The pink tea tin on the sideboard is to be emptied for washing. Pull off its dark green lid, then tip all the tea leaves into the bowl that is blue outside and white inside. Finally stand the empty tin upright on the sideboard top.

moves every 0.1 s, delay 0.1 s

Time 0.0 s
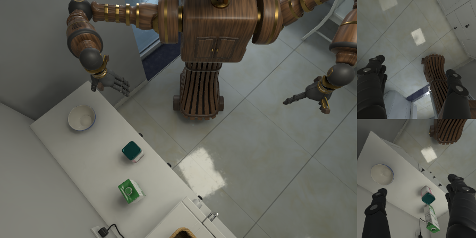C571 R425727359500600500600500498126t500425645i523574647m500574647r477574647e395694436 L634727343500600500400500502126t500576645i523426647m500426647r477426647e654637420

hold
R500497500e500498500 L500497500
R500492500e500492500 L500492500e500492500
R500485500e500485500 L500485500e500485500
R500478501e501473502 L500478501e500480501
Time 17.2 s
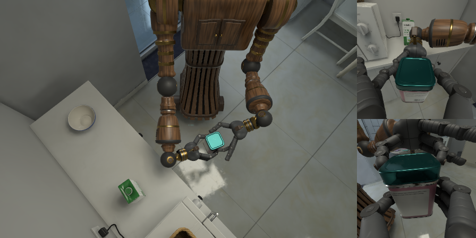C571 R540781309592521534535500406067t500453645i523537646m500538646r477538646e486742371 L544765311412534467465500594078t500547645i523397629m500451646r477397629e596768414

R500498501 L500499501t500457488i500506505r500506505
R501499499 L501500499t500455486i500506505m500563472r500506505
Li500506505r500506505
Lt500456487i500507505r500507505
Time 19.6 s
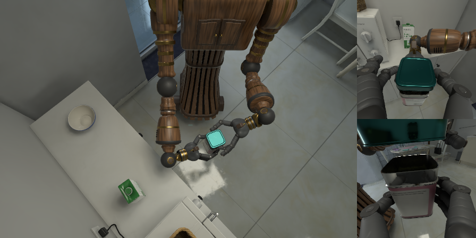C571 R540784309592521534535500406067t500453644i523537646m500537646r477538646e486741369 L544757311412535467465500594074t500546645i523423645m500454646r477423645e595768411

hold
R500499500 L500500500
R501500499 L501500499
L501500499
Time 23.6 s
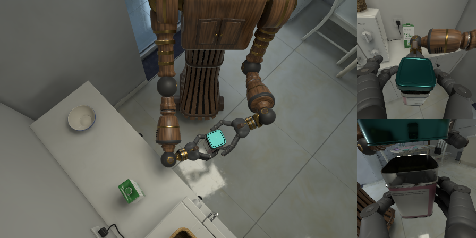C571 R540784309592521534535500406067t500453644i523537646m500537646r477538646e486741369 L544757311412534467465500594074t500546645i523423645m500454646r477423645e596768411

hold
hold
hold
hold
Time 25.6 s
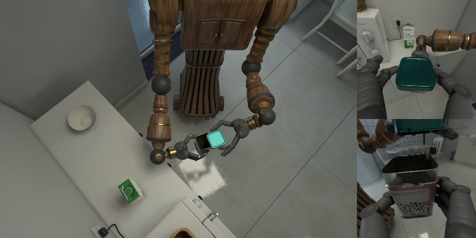C571 R526787309595521525526500403067t500453644i523537646m500538646r477538646e477746375 L544757311412534467465500594074t500546645i523423645m500454646r477423645e596768411

R447504504500511500500
R447503505500511500500
R448501506500511500500
R448499507500512500500 L500499501
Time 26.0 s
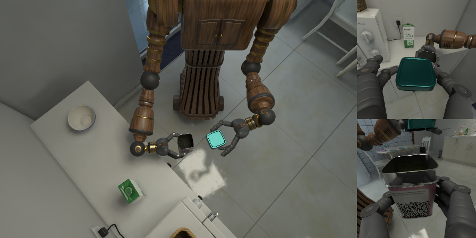C571 R503789310597521510510500401067t500452644i523537646m500538646r477538646e462752385 L544757311412534467465500594074t500546645i523423645m500454646r477423645e596768411

R447499508500512499500t500527497i500484498m500484498r500484498
R447499508500512499500
R448498509499512499500
R448497511499512500500
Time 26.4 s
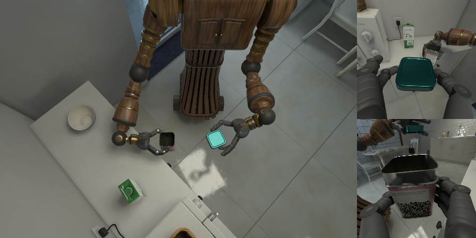C571 R479789313598521492492500400068t500452645i523537647m500537647r477537647e448753397 L544757311412534467465500594074t500546645i523423645m500454646r477423645e596768411

R449495511500512500500
R449494511500513500500
R450493510500513500500
R450491511500513500500
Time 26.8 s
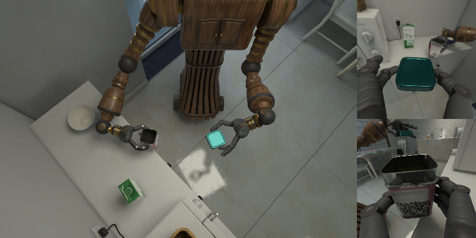C571 R454787318593521471470499404068t500452645i523537647m500537647r477537647e431749411 L544757311412534467465500594074t500546645i523423645m500454646r477423645e596768410

R450489512500514500500
R451487512500514500500
R451486510500514500500 L500499500
R452487508501515499500 L501500499
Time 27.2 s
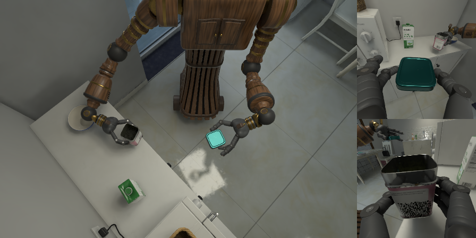C571 R434783323586521454453499412068t500452645i523537647m500537647r477537647e421744421 L544757312412534467465500594074t500546645i523423645m500454646r477423645e596768411

R452488509501515499500
R452489511500515500500
R451489512500515500500
R450491513500515500500
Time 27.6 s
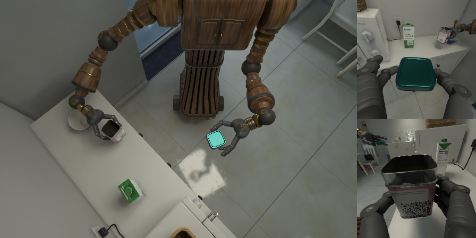C571 R412778326574521436435500424068t500452645i523537647m500537647r477537647e412734431 L544757311412534467465500594074t500546645i523423645m500454646r477423645e596768411

R449493514499516500500
R450495515499516500500
R451496516500515500500
R452496516500515500500
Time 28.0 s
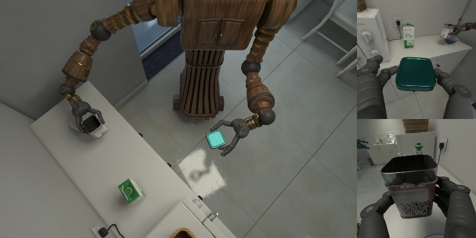C571 R390775332557521421419500442068t500452645i523537647m500537647r477537647e406725438 L544757311412534467465500594074t500546645i523423645m500454646r477423645e596768411

R452495517499515501500
R453495518499515502500
R453495519498516503500
R455497520498516505500
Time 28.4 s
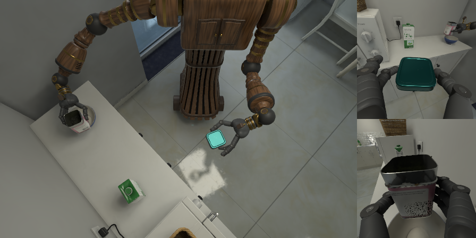C571 R368773339537521410408498462068t500452645i523537647m500537647r477537647e403719441 L544757311412534467465500594074t500546645i523423645m500454646r477423645e596768411

R456499520497516507500
R461502518497515509500
R468505516498514511500
R475507514498512514500
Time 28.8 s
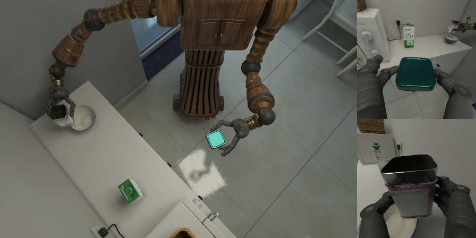C571 R349773347513520403402488484068t500451645i523537647m500537647r477537647e402716445 L544757311412534467465500594074t500546645i523423645m500454646r477423645e596768411

R480508512499509516500
R486508509500507517500
R491506506500505517500
R496504504500503518500
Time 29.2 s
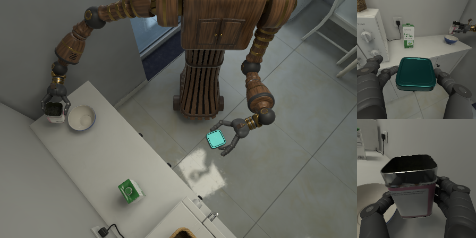C571 R339776352494519402406465499068t500451645i523537647m500537647r477537647e402716447 L544757311412534467465500594074t500546645i523423645m500454646r477423645e596768411

R499501502500502518500
R500500501500501516500
R502500500500500514500
R502499499500500511500 L501500500
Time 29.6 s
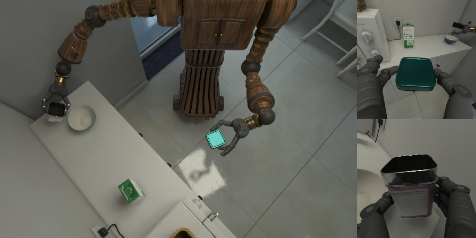C571 R337778354486517402418442502068t500451645i523537647m500537647r477537647e402717449 L544757311412534467465500594074t500546645i523423645m500454646r477423645e596768411

R501499500500500507500
hold
hold
hold
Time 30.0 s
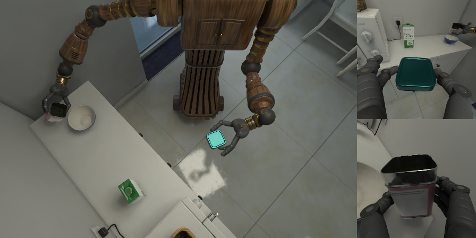C571 R338778353484516403426433502068t500451645i523536647m500537647r477537647e403717450 L544757311412534467465500594074t500546645i523423645m500454646r477423645e596768411

hold
hold
R501498501
hold
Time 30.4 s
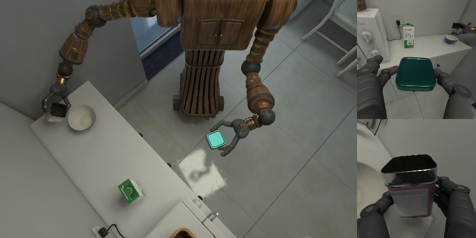C571 R338778354484516403426433502068t500451645i523536647m500537647r477537647e403717450 L544757311412535467465500594074t500546645i523423645m500454646r477423645e596768411

R501498500
R501499498 L501500499
hold
hold
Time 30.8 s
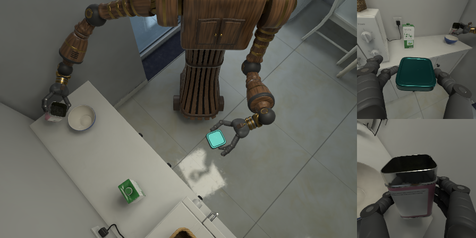C571 R338778354484516402425433501068t500451645i523536647m500537647r477537647e402716450 L544757311412534467465500594074t500546645i523423645m500454646r477423645e596768411

hold
hold
hold
hold
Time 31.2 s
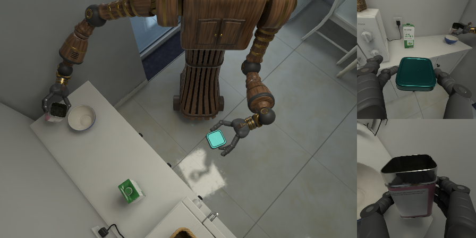C571 R338778353484515402425433501068t500451645i523536647m500537647r477537647e402716450 L544757311412534467465500594074t500546645i523423645m500454646r477423645e596768411

hold
hold
hold
hold
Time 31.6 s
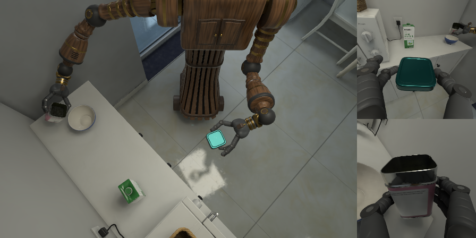C571 R338778353484516402425433501068t500451645i523536647m500537647r477537647e402716450 L544757311412534467465500594074t500546645i523423645m500454646r477423645e596768411

hold
R499498503 L500499501
hold
hold
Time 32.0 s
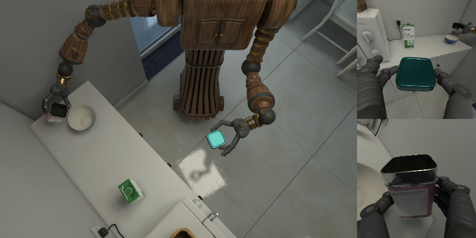C571 R338778353484515402425433501068t500451645i523536647m500537647r477537647e402716450 L544757311412534467465500594074t500546645i523423645m500454646r477423645e596768411

hold
R500499501 L499499500
hold
hold
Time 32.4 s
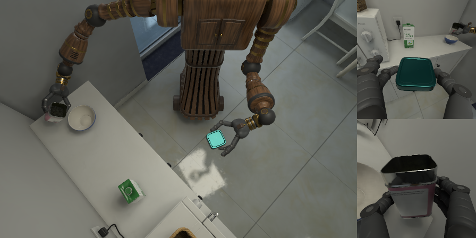C571 R338778353484516403425433501068t500451645i523536647m500537647r477537647e402716450 L544757311412534467465500594074t500546645i523423645m500454646r477423645e596768411

R501499500500500503500 L501500501
R502499499500500506500 L502500501
R502499499500500511500
R503499500500500515500
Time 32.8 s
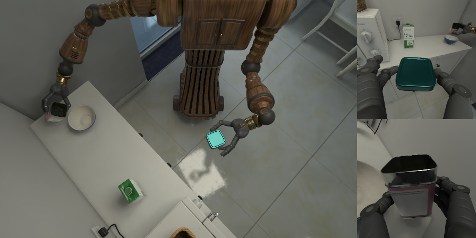C571 R338778354483515403428430501068t500451645i523536647m500537647r477537647e402716450 L544757311412534467465500594074t500546645i523423645m500454646r477423645e596768411

R504499500500500518500
R504499501500500519500
R504497503500500519500 L500499502
R506497501500500518500 L500499500
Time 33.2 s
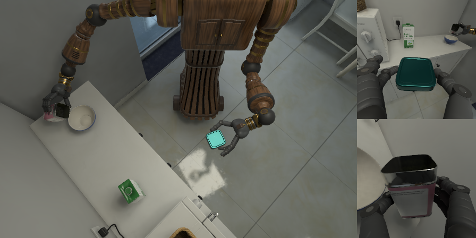C571 R339778354480511403449414501068t500451645i523536647m500537647r477537647e403717452 L544757311412534467465500594074t500546645i523423645m500454646r477423645e596768411

R507497497500500517500 L502500499
R507498497500500516500
R506498499500499515500
R505497501500500514500
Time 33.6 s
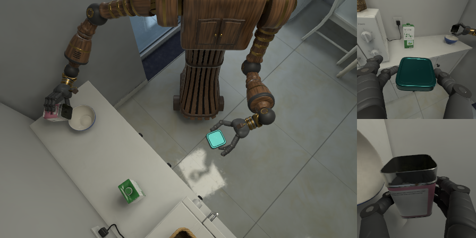C571 R342777353478505403475403501068t500451645i523536647m500537647r477537647e404718453 L544757311412534467465500594074t500546645i523423645m500454646r477423645e596768411

R505497501500500513500
R506497501500500512500 L500499500
R506497501500500512500
R505497501500500512500 L500500500
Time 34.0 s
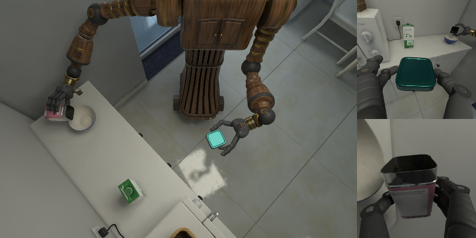C571 R344776353477501403492400500068t500451645i523536647m500537647r477537647e404718454 L544757311412534467465500594074t500546645i523423645m500454646r477423645e596768411

R506497501500500511500
R507497502500500511500 L500499502
R507497501500500512500
R506498501500500512500
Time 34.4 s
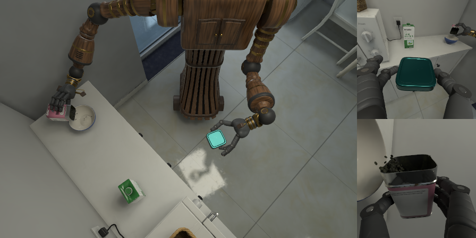C571 R347775353478498403510401500068t500451645i523536647m500536647r477537647e404718455 L544757311412534467465500594074t500546645i523423645m500454646r477423645e596768411

R507498500500500512500
R507498500500500511500 L500499500
R508497501500500511500
R508497501500500512500
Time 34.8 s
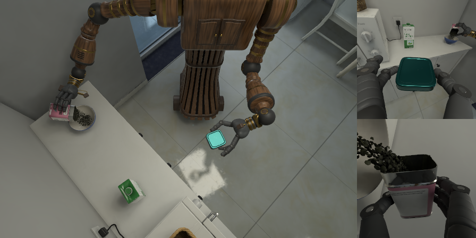C571 R349774353478494403528404500068t500451645i523536647m500537647r477537647e404718455 L544757311412534467465500594074t500546645i523423645m500454646r477423645e596768411

R508497500500500512500
R509498499500500512500
R509498499500500512500
R508498500500500511500
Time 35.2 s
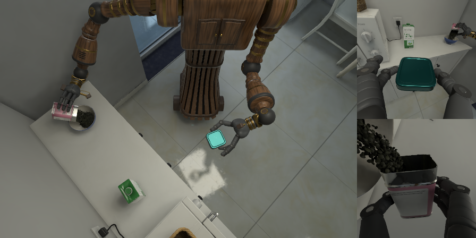C571 R353773353479491403545411499068t500451645i523536647m500537647r477537647e405719456 L544757311412534467465500594074t500546645i523423645m500454646r477423645e596768411

R508497500500500512500
R509498500500500513500
R510498500500500513500
R510498501500500514500
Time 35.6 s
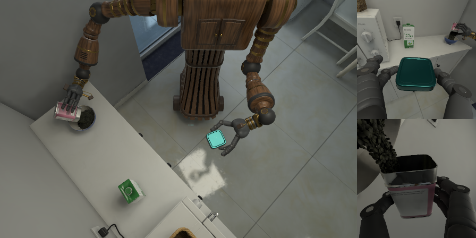C571 R356773353481487403561420499068t500451645i523536647m500537647r477537647e405720457 L544757311412534467465500594074t500546645i523423645m500454646r477423645e596768410

R511498502500500515500 L500499502
R511499501500500515500 L500499501
R511500498501499513500 L501500499
R509500497501499512500
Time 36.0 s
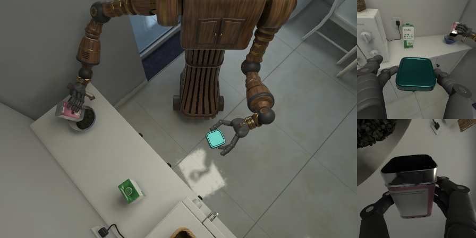C571 R361772354484484403577436498068t500451645i523536647m500537647r477537647e406721459 L544757312412534467465500594074t500546645i523423645m500454646r477423645e596768411

R506499498500500509500 L501500499
R503499501499500505500
R502499502500500502500
hold
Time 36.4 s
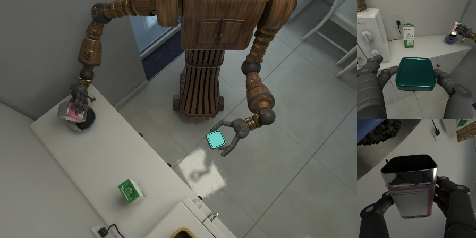C571 R364772353487482402585447499068t500451645i523536647m500537647r477537647e407722459 L544757311412534467465500594074t500546645i523423645m500454646r477423645e596768410

R499499501
hold
hold
hold
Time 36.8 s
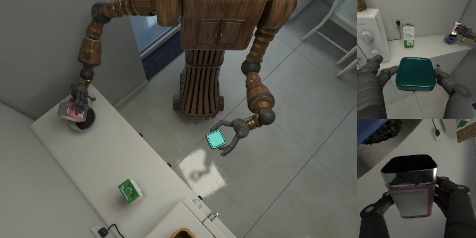C571 R364772353487483402585447498068t500451645i523536647m500537647r477537647e406721459 L544757311412534467465500594074t500546645i523423645m500454646r477423645e596768411

R502498500500499498500
R503497499500497495500
R505495496501495490500
R506494494501494486500
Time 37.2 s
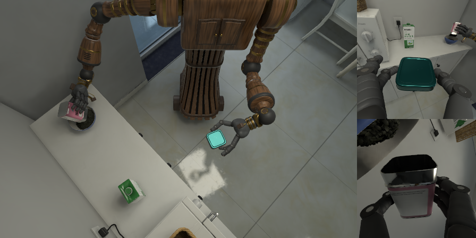C571 R365772352489483402583444500068t500451645i523536647m500537647r477537647e406720458 L544757311412534467465500594074t500546645i523423645m500454646r477423645e596768411

R508494491501493484500 L500500499
R509495488502493484500
R510496486502494483500
R511497485502494483500
